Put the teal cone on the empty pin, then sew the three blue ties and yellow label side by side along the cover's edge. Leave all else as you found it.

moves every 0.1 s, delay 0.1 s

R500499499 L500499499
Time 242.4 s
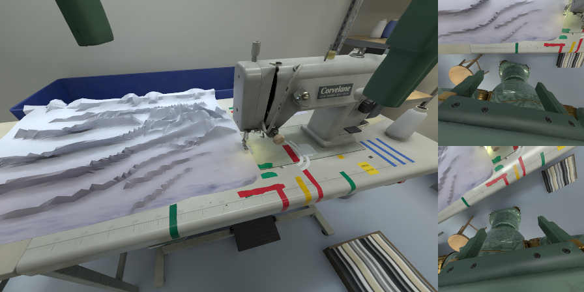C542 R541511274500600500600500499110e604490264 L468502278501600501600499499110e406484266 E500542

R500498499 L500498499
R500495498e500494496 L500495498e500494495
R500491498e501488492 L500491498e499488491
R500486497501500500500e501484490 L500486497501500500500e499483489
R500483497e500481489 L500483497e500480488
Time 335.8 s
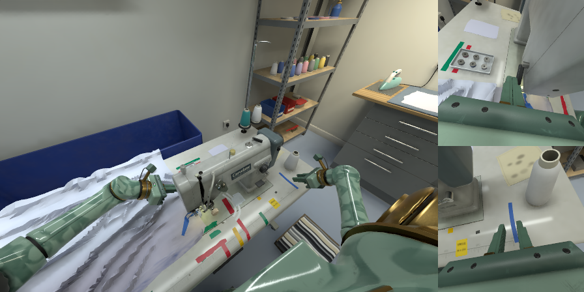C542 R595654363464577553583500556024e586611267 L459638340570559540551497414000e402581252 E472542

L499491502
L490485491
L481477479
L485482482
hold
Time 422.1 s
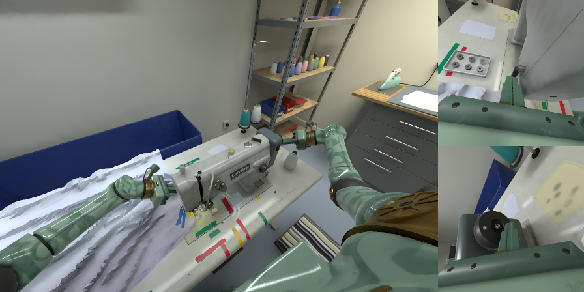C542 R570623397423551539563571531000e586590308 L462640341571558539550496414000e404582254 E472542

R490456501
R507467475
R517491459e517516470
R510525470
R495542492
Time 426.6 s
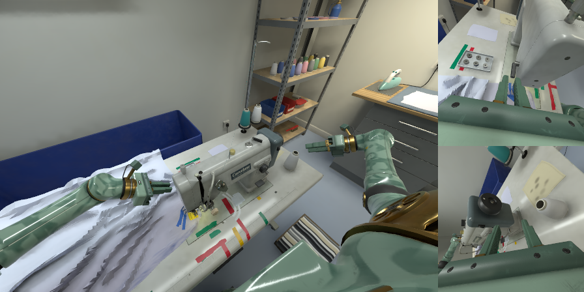C542 R601617377423552537563571532045e604587296 L451627333571558540551496414027e392575247 E472542

L479475474500500499516
L479475473500500499500
L480477474
L488486484
L496494495
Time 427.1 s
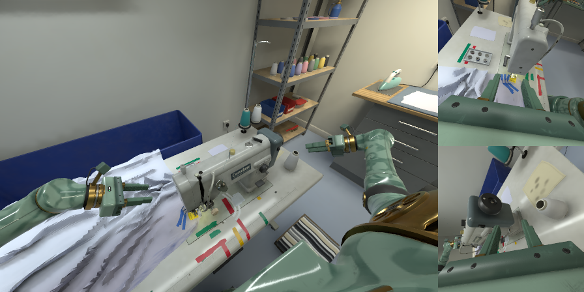C542 R601617377423552537563571532045e604587296 L440614320571558540551497414045e379566232 E472542

hold
L500499500
hold
hold
hold
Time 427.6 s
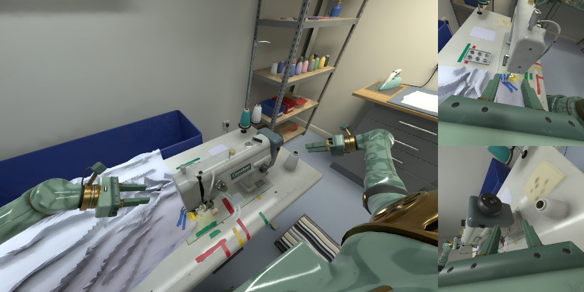C542 R600617377423552537563571532045e604587296 L440613319571558539551496414045e378566231 E472542

R500500500
hold
hold
hold
hold
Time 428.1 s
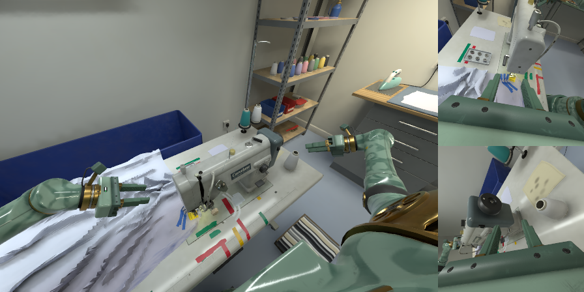C542 R600617377423552537563571532045e604587296 L440613319571558539551496414045e378566231 E472542

hold
hold
hold
hold
hold
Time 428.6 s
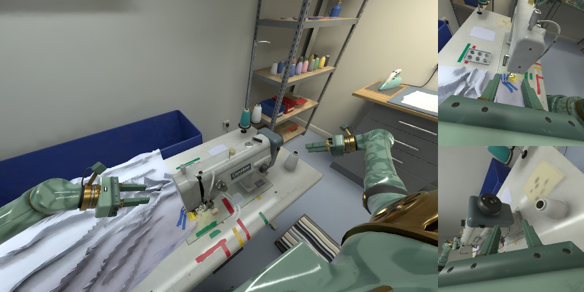C542 R600617377423552537563571532045e603587296 L440613319571558539551496414045e378566231 E472542

done
